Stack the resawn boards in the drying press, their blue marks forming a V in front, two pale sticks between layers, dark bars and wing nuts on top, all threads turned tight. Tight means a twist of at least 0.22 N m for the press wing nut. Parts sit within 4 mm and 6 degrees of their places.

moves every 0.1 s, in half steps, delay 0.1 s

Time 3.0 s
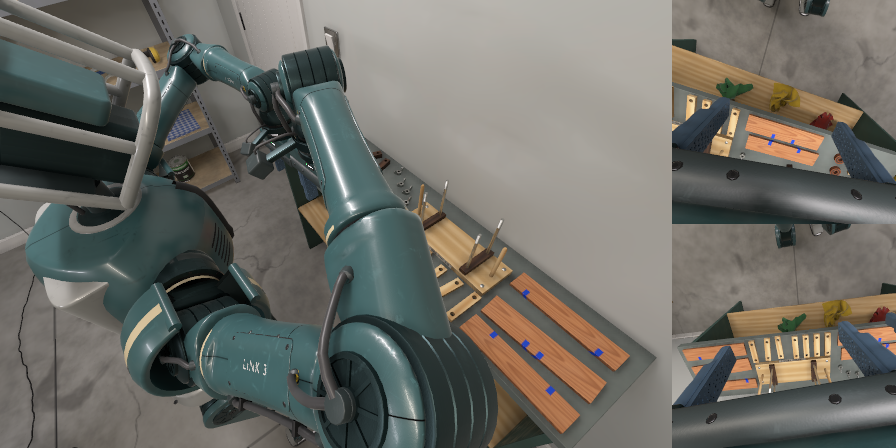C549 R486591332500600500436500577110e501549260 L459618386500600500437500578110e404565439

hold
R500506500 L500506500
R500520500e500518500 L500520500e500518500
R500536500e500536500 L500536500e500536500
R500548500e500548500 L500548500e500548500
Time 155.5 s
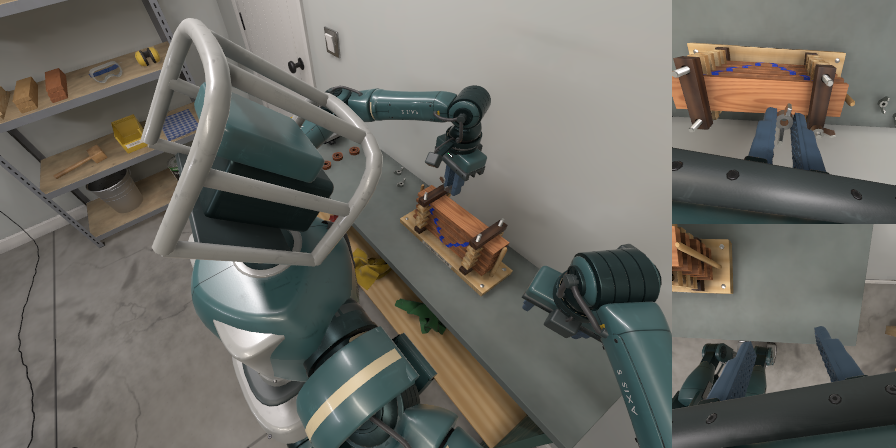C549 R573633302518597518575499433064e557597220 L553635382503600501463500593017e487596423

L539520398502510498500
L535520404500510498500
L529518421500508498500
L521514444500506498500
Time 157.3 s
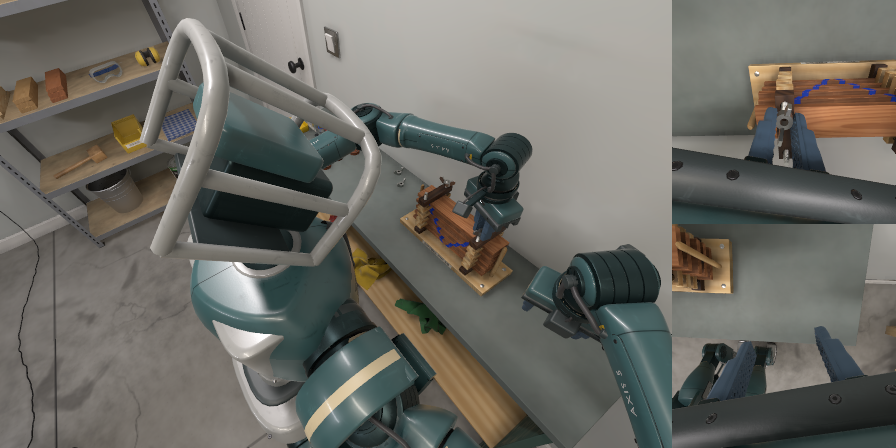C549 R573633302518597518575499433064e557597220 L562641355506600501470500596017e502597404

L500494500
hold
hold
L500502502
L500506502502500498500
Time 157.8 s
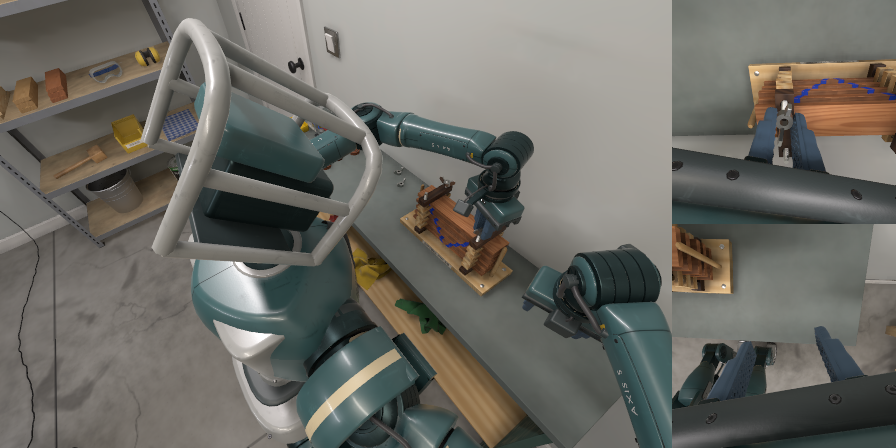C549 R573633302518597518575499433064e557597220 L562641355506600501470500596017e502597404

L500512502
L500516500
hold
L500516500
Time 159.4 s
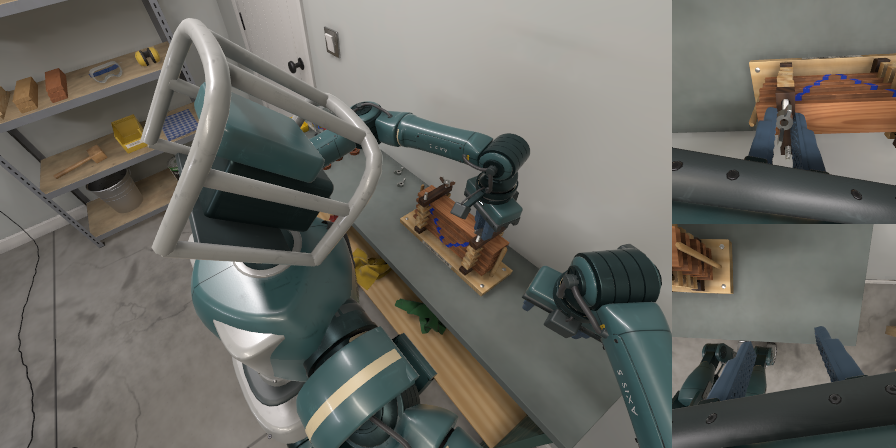C549 R573633302518597518575499433064e557597220 L563641355510599503472500596017e502597404

L500510500
L500516498
hold
hold
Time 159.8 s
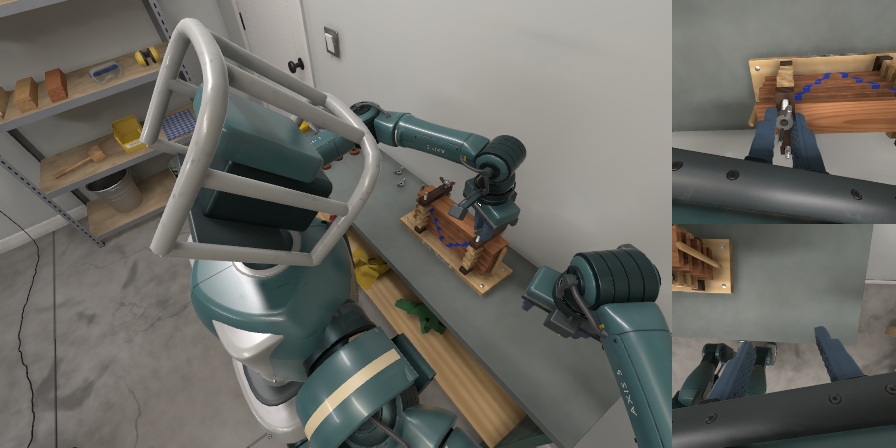C549 R573633302518597518575499433064e557597220 L563642356512599503472500596017e501597405

L500516498
hold
L500514498
L500504498
L500496498
L500494498
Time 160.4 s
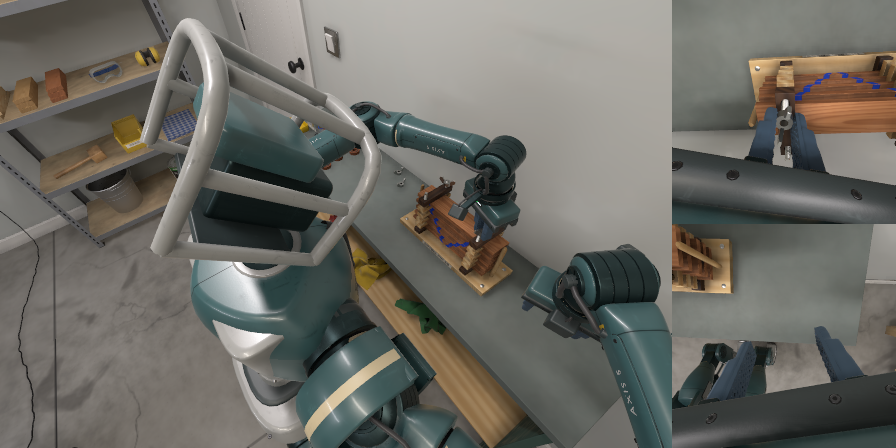C549 R573633302518597518575499433064e557597220 L563642356512599503472500596017e501597405

L500494500
hold
hold
hold
hold
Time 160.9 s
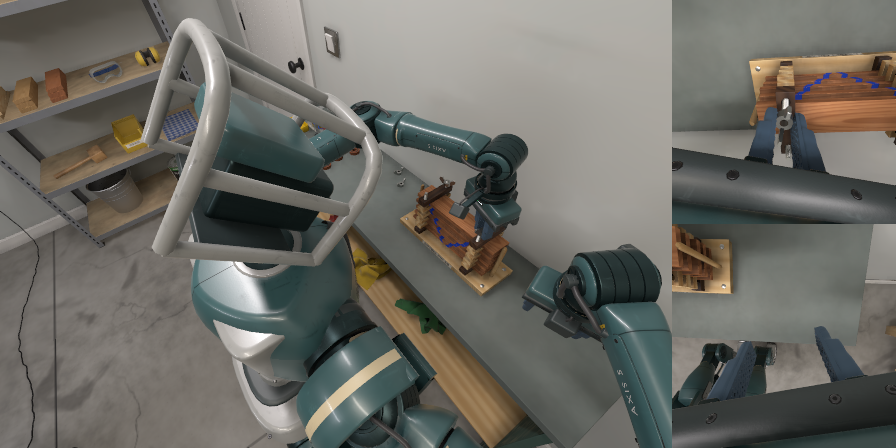C549 R573633302518597518575499433064e557597220 L563641355511599503473500596017e501597405

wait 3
L497480508500498500500
L492462523500496502500
L481456552498494502500
L469464579498492504500
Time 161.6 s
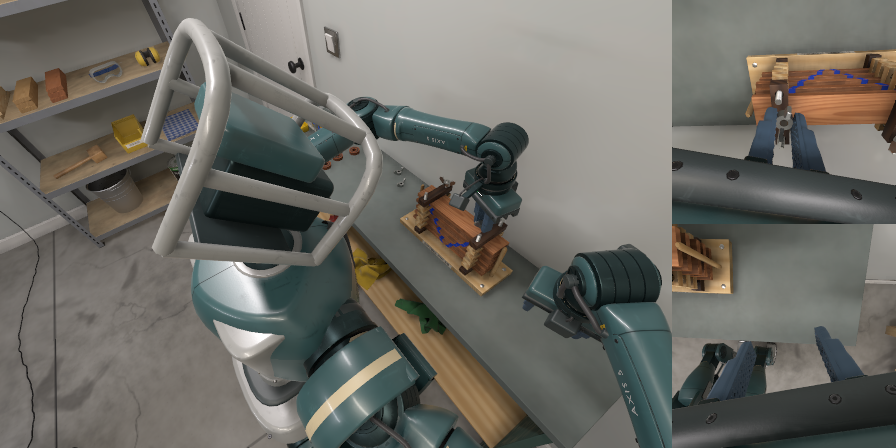C549 R573633302518597518575499433064e557597220 L562636359511599503471500596017e500595406

L463472598498490504500
L461482600498490504500
L459494602498490504500
L459502602498490504500
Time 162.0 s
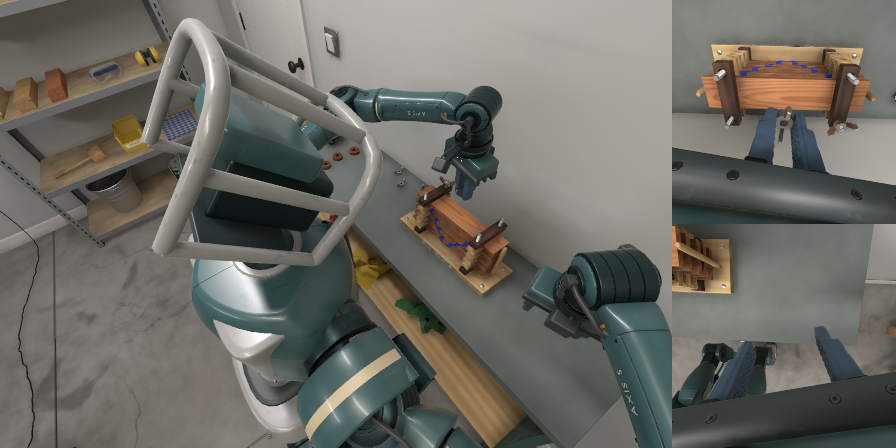C549 R573633302518597518575499433064e557597220 L554630379508600502464501593017e491593418

L461512602499490506500
L463522600499488506500
L463532598498488504500
L463540596500490504500
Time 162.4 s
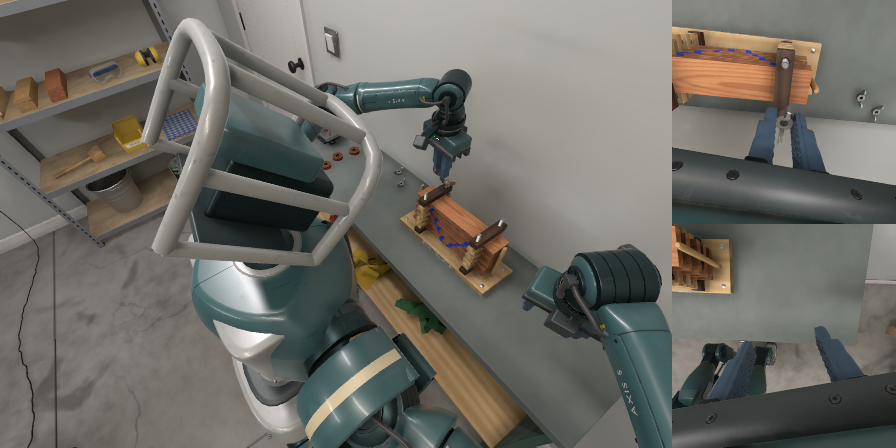C549 R573633302518597518575499433064e557597220 L547634401504600501457501590017e479596429

L464548592500492504500
L466556588498492504500
L468562585498490502500e454522522
L471568579498490502500
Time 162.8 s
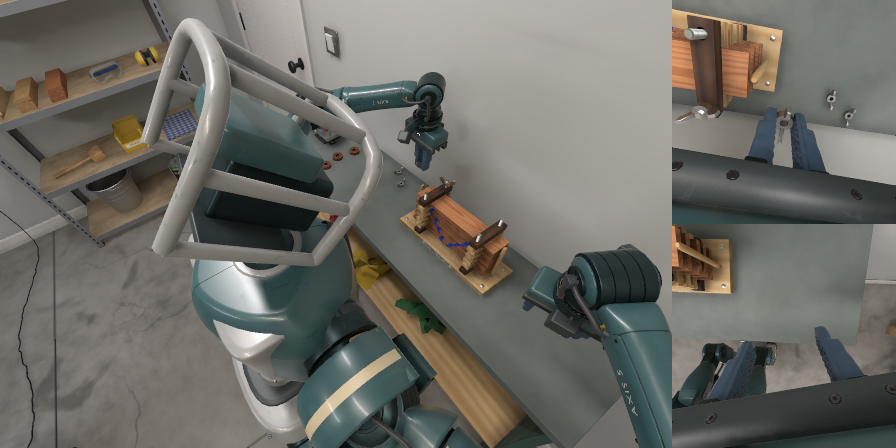C549 R573633302518597518575499433064e557597220 L540644420502600500451501587017e467602436

L476576565
L480584548500496502500
L489574529
L495556513
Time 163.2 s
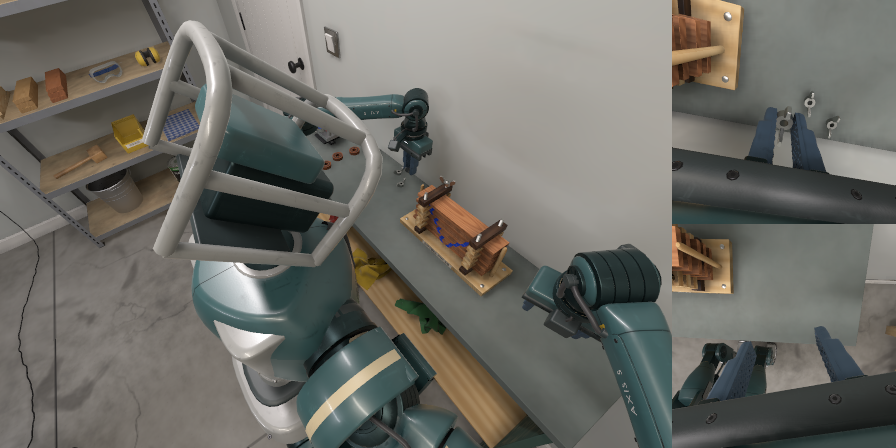C549 R573633302518597518575499433064e557598220 L535661433500600500447500585017e460608439

L498530504
hold
hold
hold
hold
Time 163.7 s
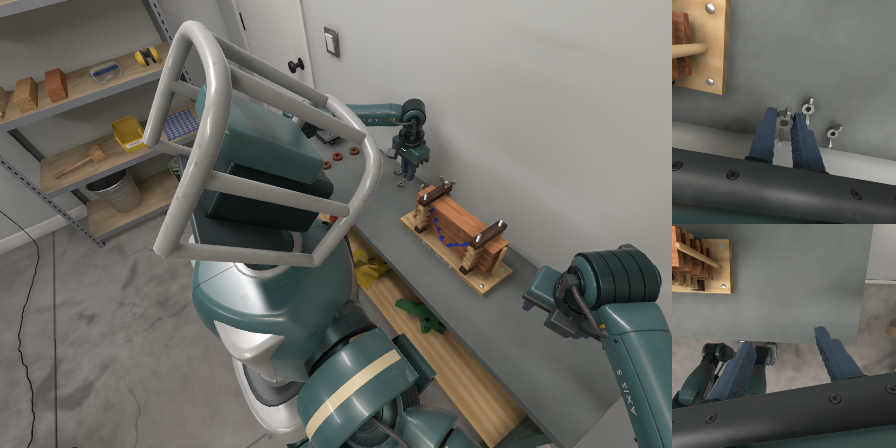C549 R573633302518597518575499433064e557598220 L535666434501600500447500585017e459611439

L502516500
L502532500
L500544500
L500544500
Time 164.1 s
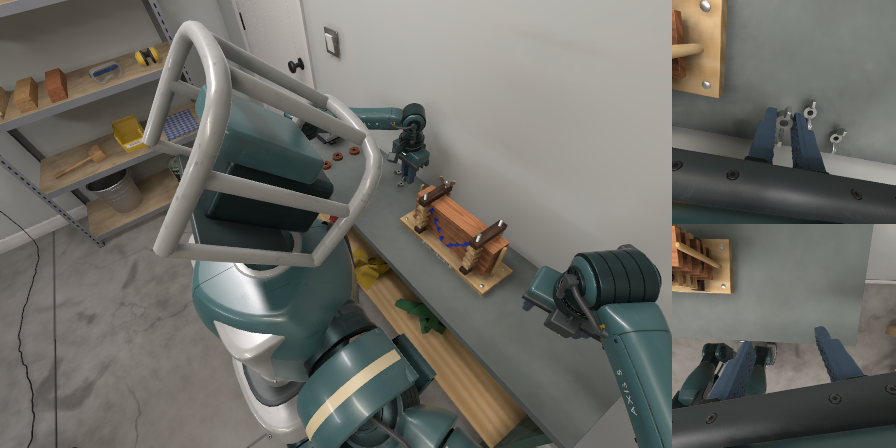C549 R573633302518597518575499433064e557598220 L535671434500600500447500585017e460613439

L498544498
L500540500
L500532500
L500526500
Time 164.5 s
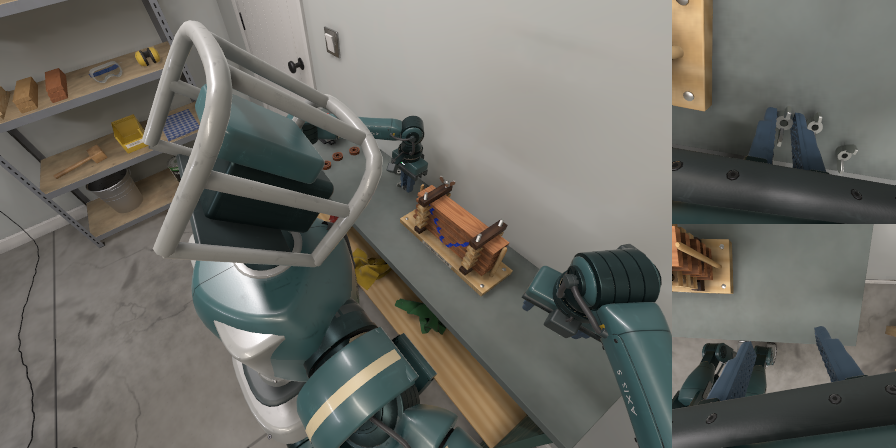C549 R573633302518597518575499433064e557598220 L535680434500600500447500585017e460617439

L500520500
L500516500500498500511
L500510500
L500504500500500500500
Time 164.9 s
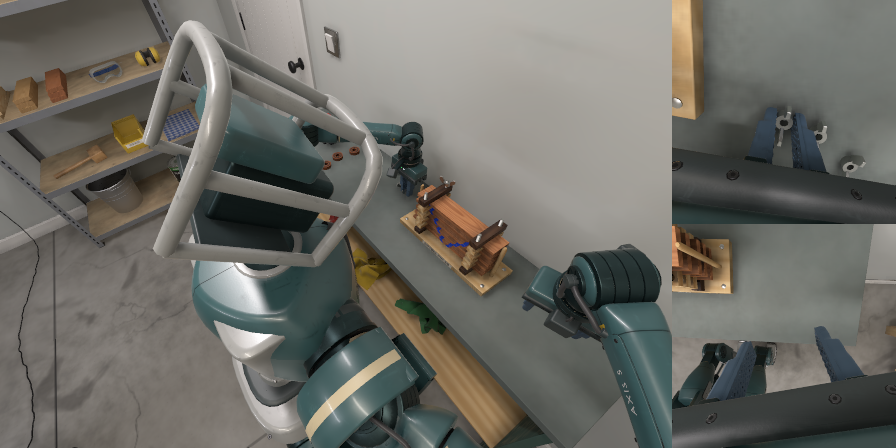C549 R573633302518597518575499433064e557598220 L535684434501600500446500584022e460619439

hold
L500496500
L500476500
L500456500
L500446500
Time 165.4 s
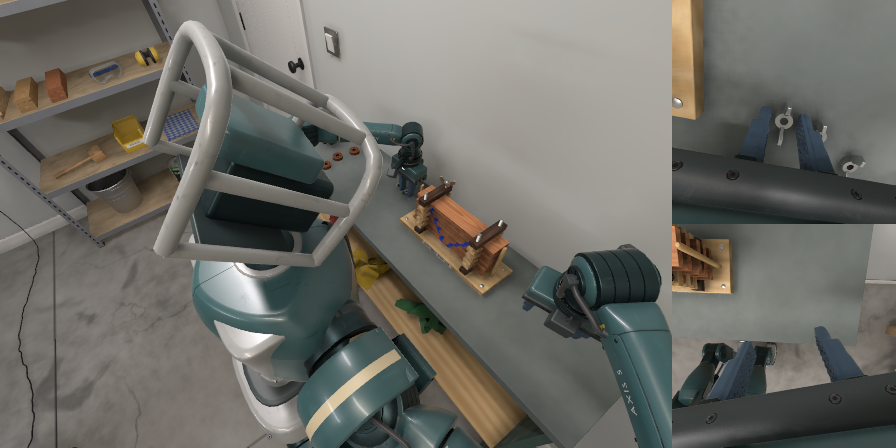C549 R573633302518597518575499433064e557598220 L535682434500600500447500585028e460618439

L500450500
L500470500
L500490500
hold
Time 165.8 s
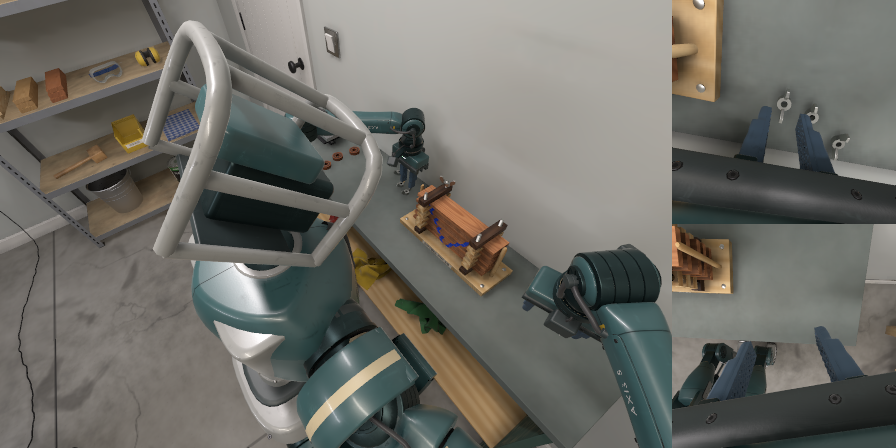C549 R573633302518597518575499433064e557598220 L535672434501600500447500585028e459614439

hold
L500520500
L500540500
L500548500500502500500
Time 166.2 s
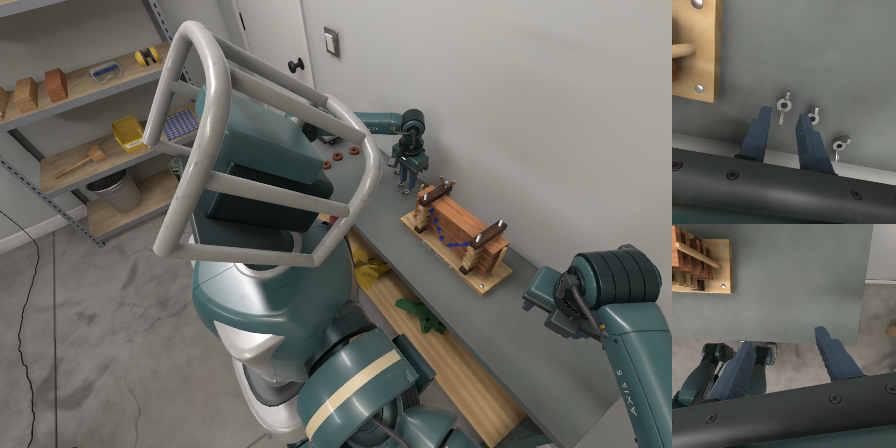C549 R573633302518597518575499433064e557598220 L535675433500600500447500585028e460615439

L500542500
L500532498
L500522498
L500512500
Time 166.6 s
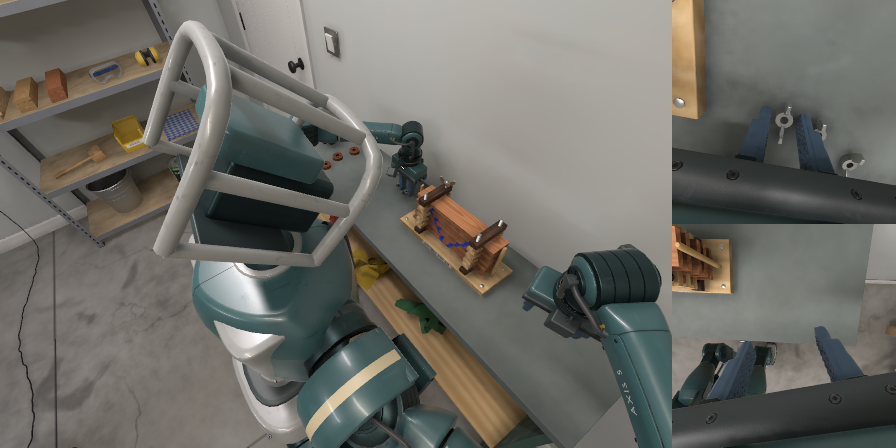C549 R573633302518597518575499433064e557598220 L535683433500600500447500585028e460619439

hold
L500500500
L500500500500500500472
hold
hold
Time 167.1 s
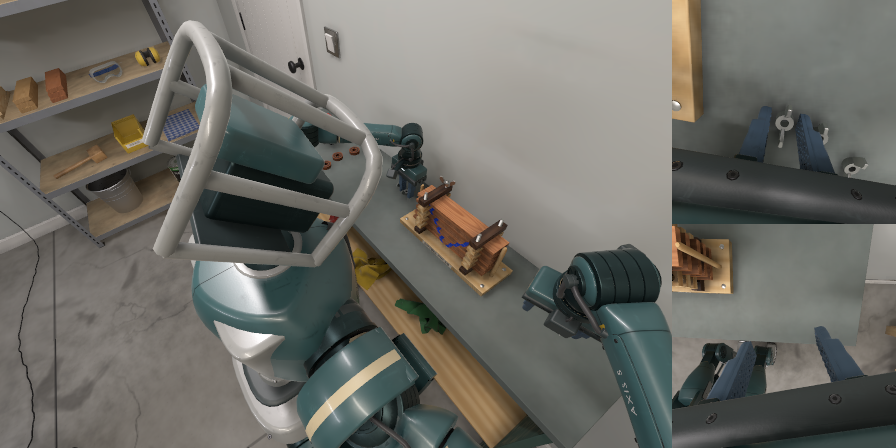C549 R573633302518597518575499433064e557598220 L535684433501600500447501585025e460619439

hold
L500496500
L500480500
L500460500
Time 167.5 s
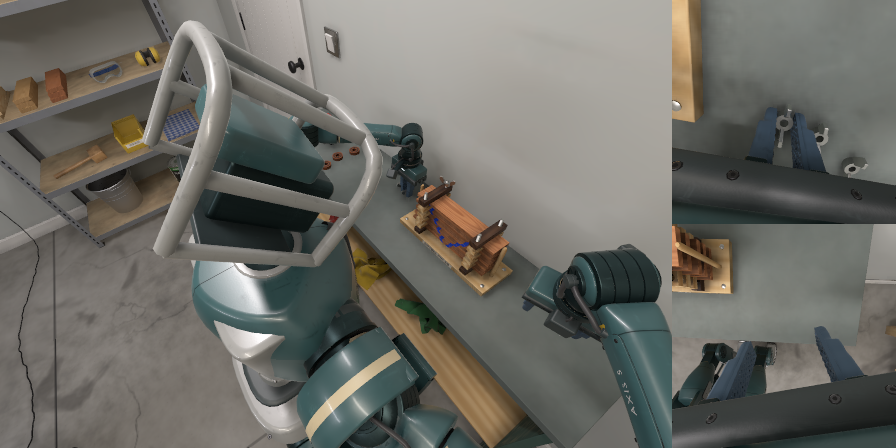C549 R573633302518597518575499433064e557598220 L535684433501600500447501585017e460619439

L500440500
L500432500
L500438500
L500454500
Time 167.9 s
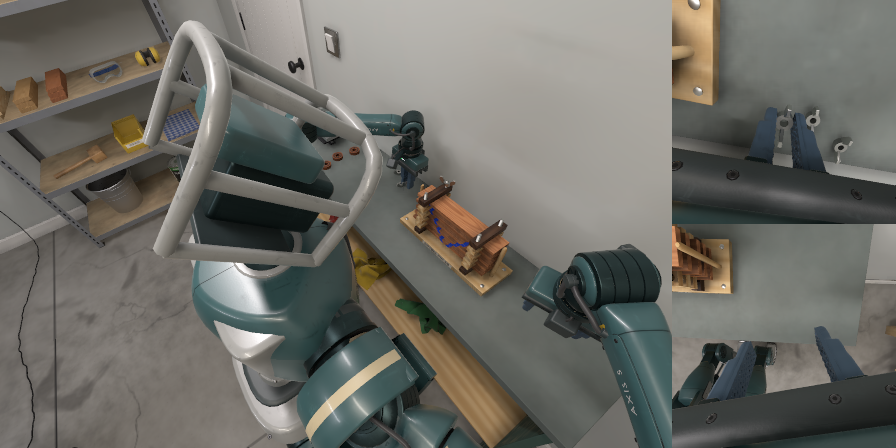C549 R573633302518597518575499433064e557598220 L535673433501600500447501585017e459615439

L500474500
hold
hold
hold
